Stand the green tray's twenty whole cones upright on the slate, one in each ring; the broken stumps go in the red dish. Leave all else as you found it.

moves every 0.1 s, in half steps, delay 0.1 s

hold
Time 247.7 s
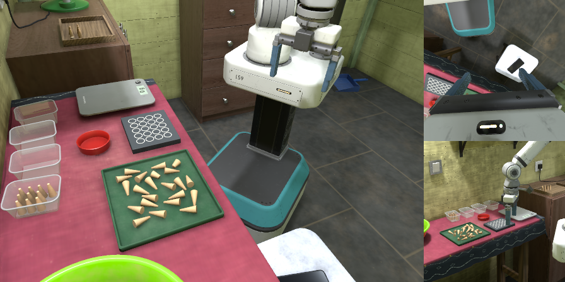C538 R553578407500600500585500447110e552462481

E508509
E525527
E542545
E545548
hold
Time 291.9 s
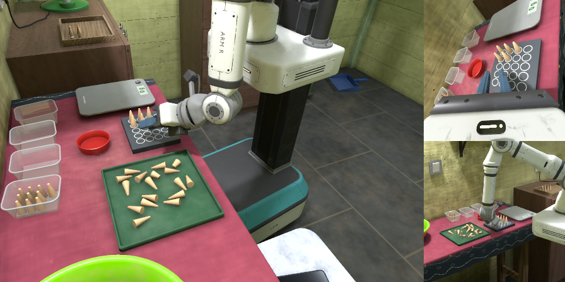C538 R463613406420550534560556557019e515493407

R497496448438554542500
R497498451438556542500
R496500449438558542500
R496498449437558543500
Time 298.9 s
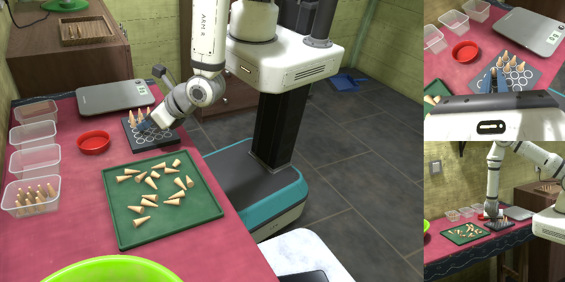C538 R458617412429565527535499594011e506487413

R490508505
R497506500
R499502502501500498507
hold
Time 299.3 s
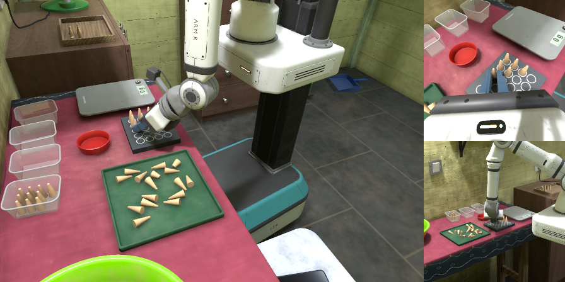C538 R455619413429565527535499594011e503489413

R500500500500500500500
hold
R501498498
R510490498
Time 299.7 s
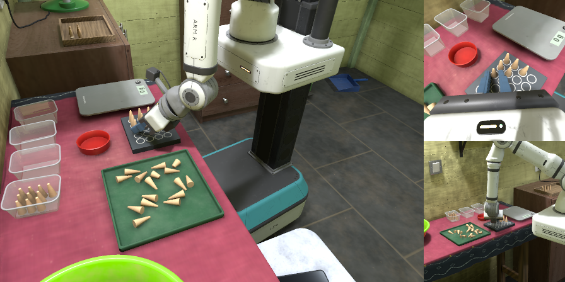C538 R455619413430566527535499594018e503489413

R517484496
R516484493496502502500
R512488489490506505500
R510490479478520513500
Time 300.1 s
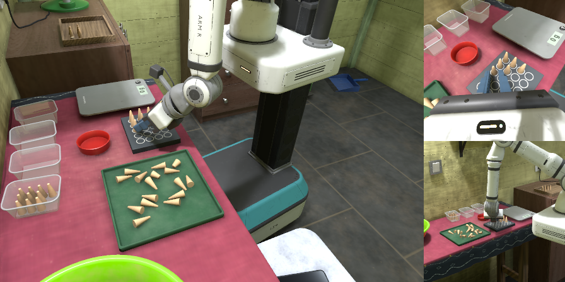C538 R458617412429566527535500594018e505487413

R514490468463536521500
R515492460451548527500
R515494458443554530500
R515494458440558533500
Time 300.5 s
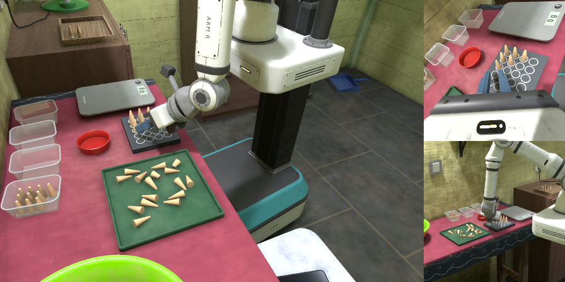C538 R461615406427562528556531577018e511488411

R515496458439560535500
R514496456437560533500
R512496455437560533500
R514498456436560535500
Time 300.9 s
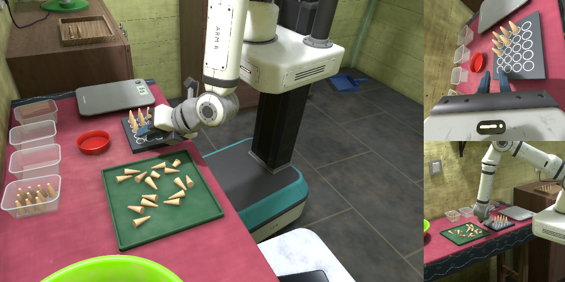C538 R463614398426558532567565536018e514491408

R512500458436560535500
R511498457433562535500
R511498457433562535500
R512500455435564536500
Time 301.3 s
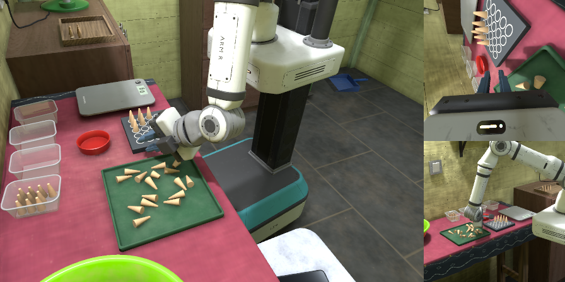C538 R466614388427557539547582468018e517497404

R512502455435564536500
R512502455436566538500
R511500457436568538500
R511502457436570538500
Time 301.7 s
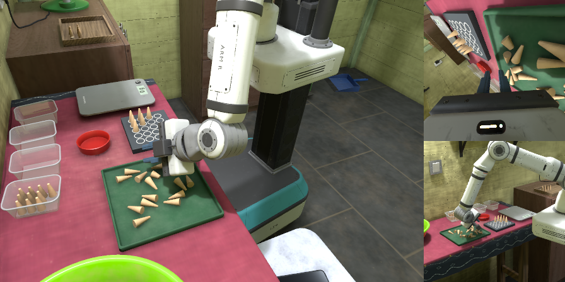C538 R468614380431557545508567426018e518501402

R511504457438570539500
R511508459441572539500
R508508462444570539500
R505508475457556529500
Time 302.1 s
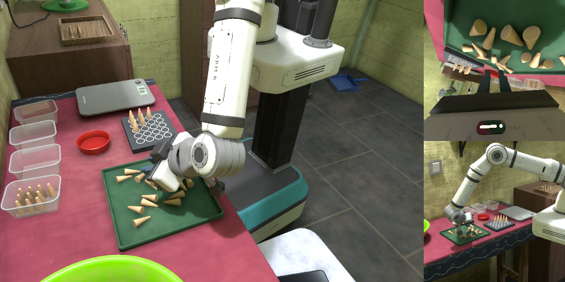C538 R471615372439561551454526415018e517507400

R503508487473538519500
R501506496488518508500
hold
R500500500500500500500
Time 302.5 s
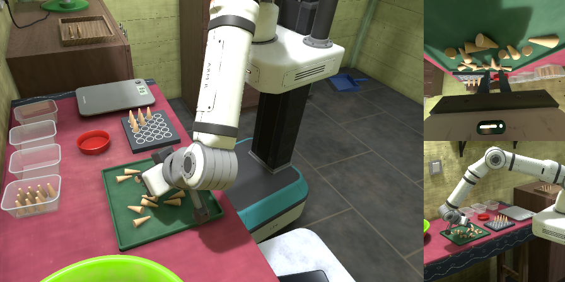C538 R471616368446564555429500430018e516511398

hold
hold
R503508500
R503518500500498500500
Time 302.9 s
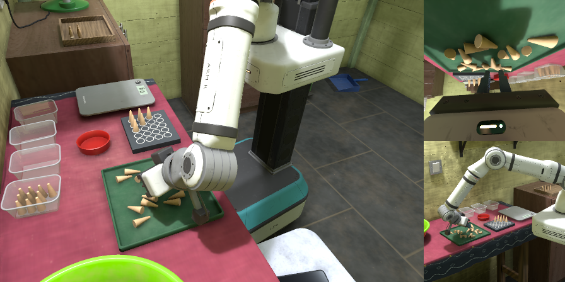C538 R471616368446564555429500430018e516511398

R503524500
R500522500
R500514500
R500510500
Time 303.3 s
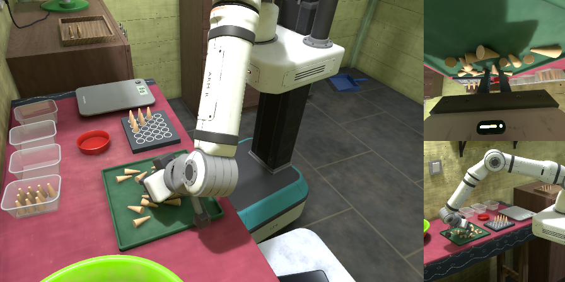C538 R472620368445564554429500429018e516514398

R500506500
R500504500500500500491
hold
hold
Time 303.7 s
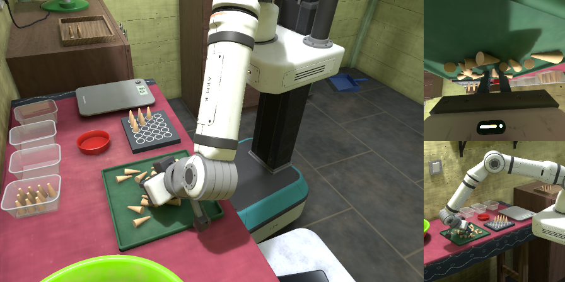C538 R472622368445564554429500429018e516515397

hold
R500496500500500500497
R500486500
R502476501503498500500
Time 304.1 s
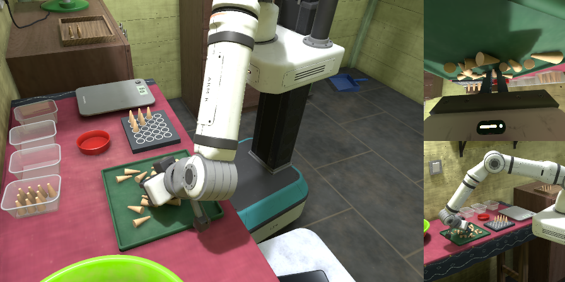C538 R472622368445564554429500429010e516515397

R502474504505490497500
R502478510513478490500
R502478525530458481500
R505478541547440472500
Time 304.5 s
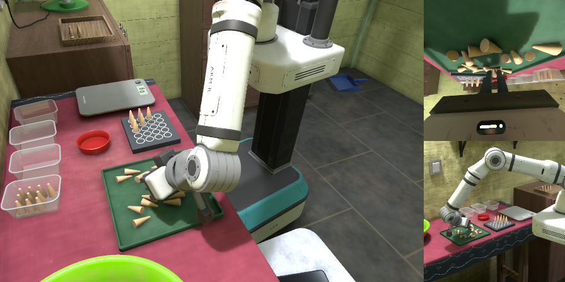C538 R472617369443563553434505425010e517511398

R506478552557430467500
R506484558560430467500
R505488562563432467500
R506490561564434465500
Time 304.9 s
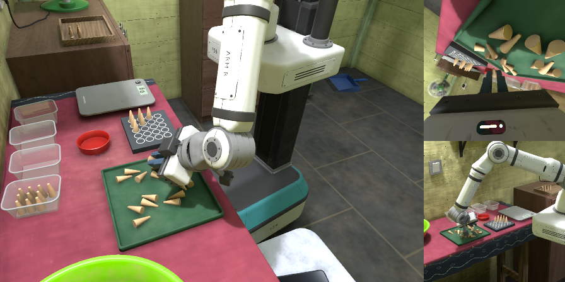C538 R473613378433558547477544413010e520502401

R506492561565436466500
R505494562565438466500
R505496562565438466500
R505496562565440466500
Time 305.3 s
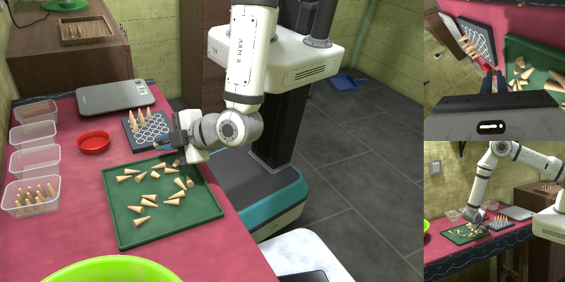C538 R474612391426554540526578443010e523495404

R505498562566440469500
R505498562566442469500
R505500562564444468500
R503500561564446468500
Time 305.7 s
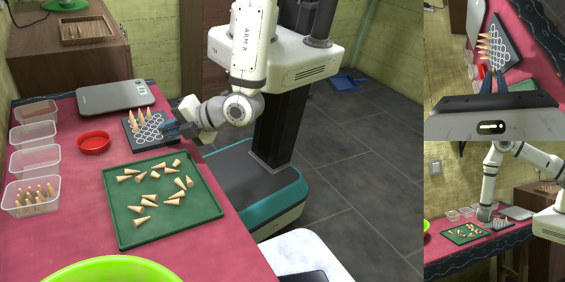C538 R475612403423554532557582499010e523489407

R502502562564446468500
R502502562564446468500
R502504562563446467500
R501506561561448468500
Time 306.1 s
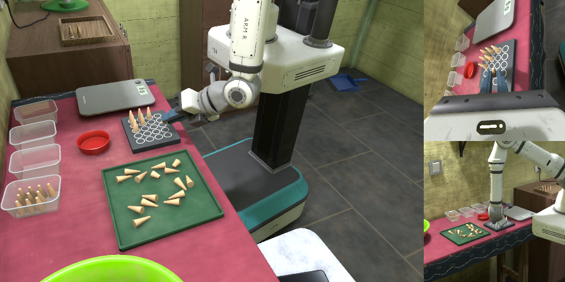C538 R475612415424558528562556555010e522485410

R497510556558450468500
R495512549553454469500
R494512535540464474500
R493510520527476484500
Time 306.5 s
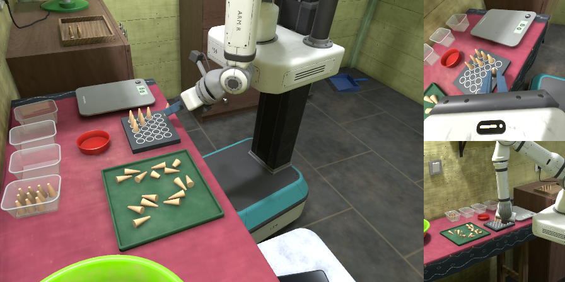C538 R475614426428564526544514589010e518483412

R496506507
hold
R500500500500500500500
R500500500
hold
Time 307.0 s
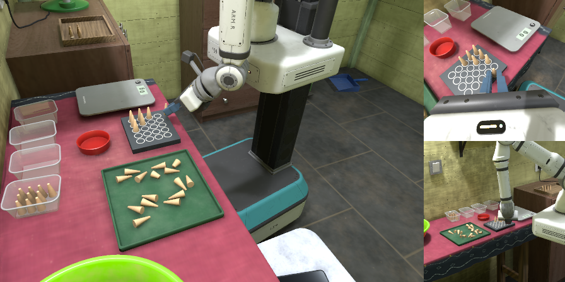C538 R474615429430566526535500594010e515483413

R492502503
R479506509
R470512511
R468514512502500501500
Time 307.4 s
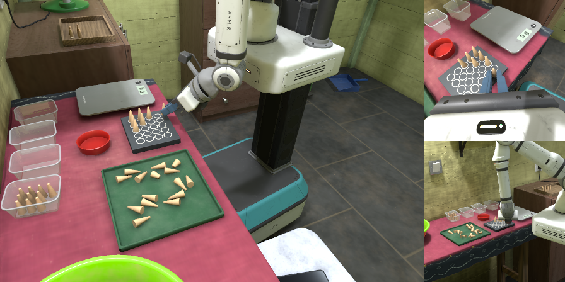C538 R471616430430566526535500594010e513484413

R477512509
R485510505
R493508502
hold
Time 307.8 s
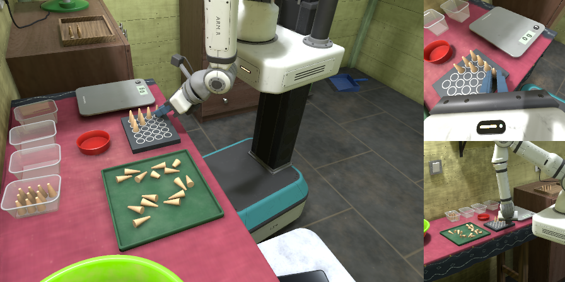C538 R467619432429565527535499594010e508487412

R500502500500500500508
hold
hold
hold
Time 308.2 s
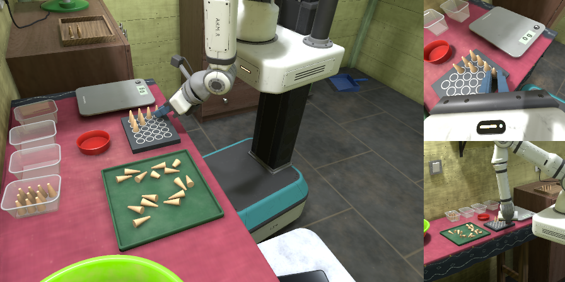C538 R467619432429565527535499594017e507488412

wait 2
R504494498
R512486495
R516482493497502500500
R512486492496504499500
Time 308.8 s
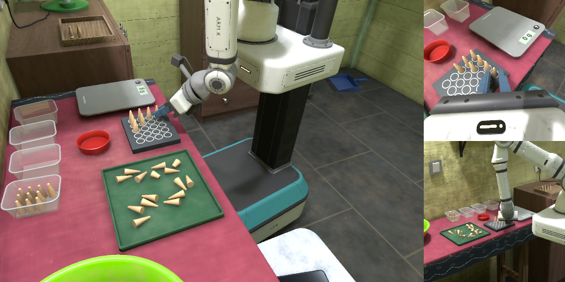C538 R468618431429565527535499594018e508487412

R506492487488518498500
R501492474478538495500
R499492467467558493500
R497494463458570488500
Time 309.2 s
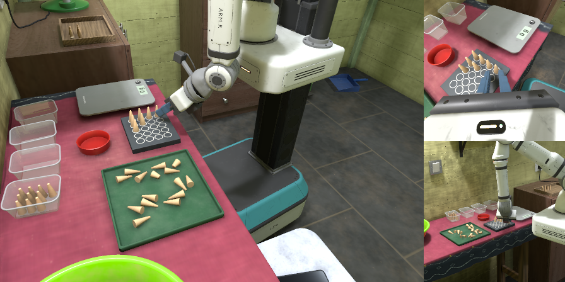C538 R470616428434569530546506588018e510482415

R496496462455576485500
R494496461452576483500
R494496461452576483500
R494496461453574484500
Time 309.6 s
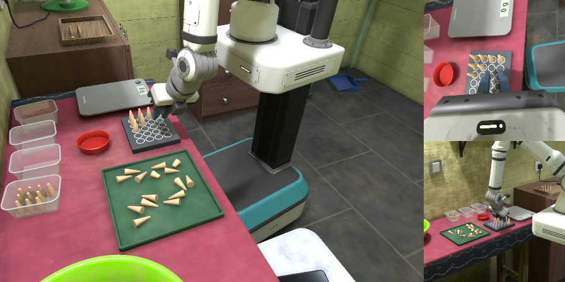C538 R469615421458584535584521550018e504476423

R494498461455574485500
R493498462455572485500
R491498461455568488500
R493498462457564489500
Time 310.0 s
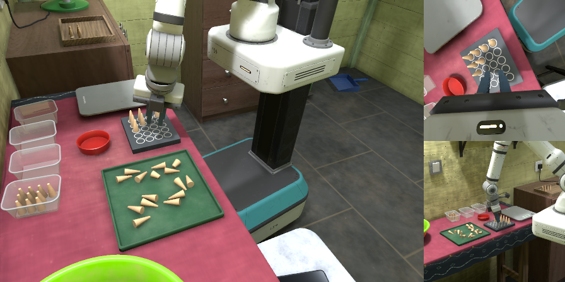C538 R467614413483596520598519495018e497471431

R493500462458552493500
R493500462457534501500
R493500462458514509500
R493498462459500515500
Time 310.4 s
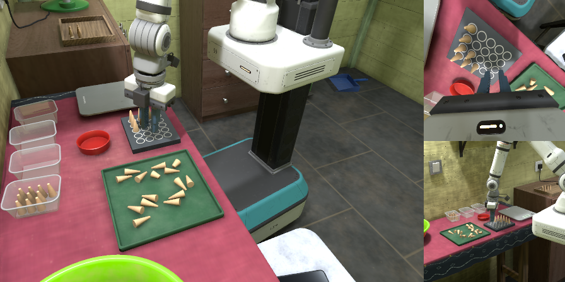C538 R465614405490599495590507457018e493469436

R491500461462496517500
R493500462464500517500
R493502462469514515500
R491500461473528514500
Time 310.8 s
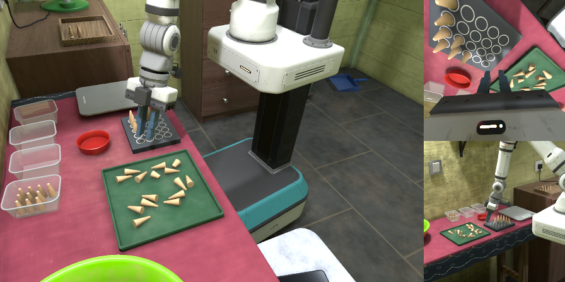C538 R464614397480593470589505455018e492470436

R491500461476538513500
R491502461478542513500
R490502463483542514500
R490502463484542515500
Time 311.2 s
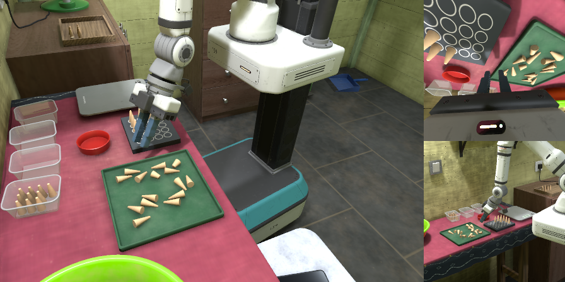C538 R462614390463584461576503435018e495474430

R491502461484542518500
R491504461484542518500
R490504463486542520500
R492506467487544521500
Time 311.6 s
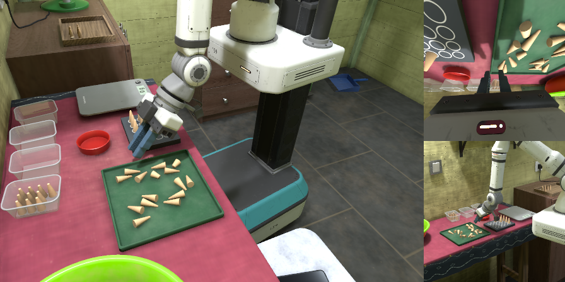C538 R460615381441573467551501414018e504482418

R495508475489538519500
R497508485493528515500
R497506495496516507500
hold
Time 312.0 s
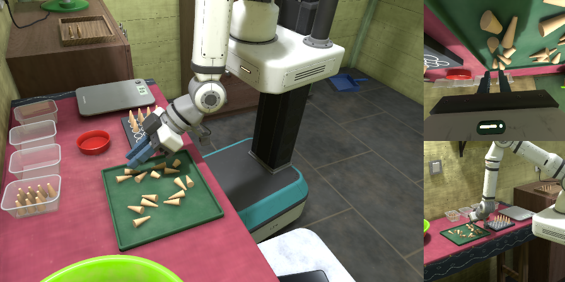C538 R459616376427564477530500405018e509488411

R500500500
hold
hold
R500506497496504499500
R500514497491506498500
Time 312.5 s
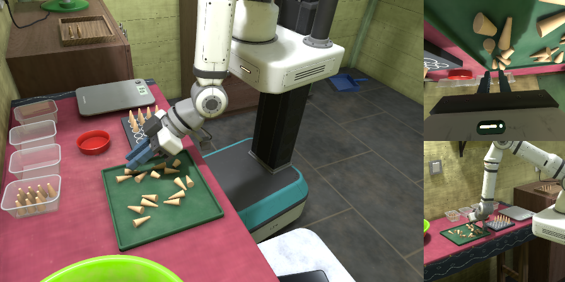C538 R459616376426564479528500404018e509489411

R500520497
R498520499
R500516500
R500512500
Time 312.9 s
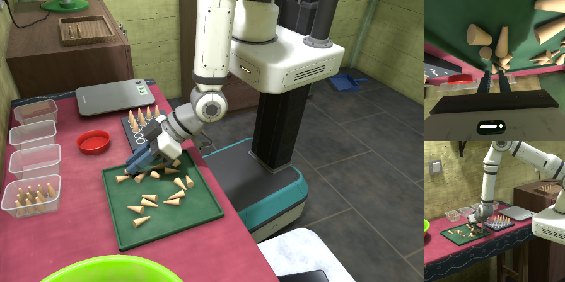C538 R459620376426563478525496403018e509492409

hold
R500502500500500500491
hold
hold
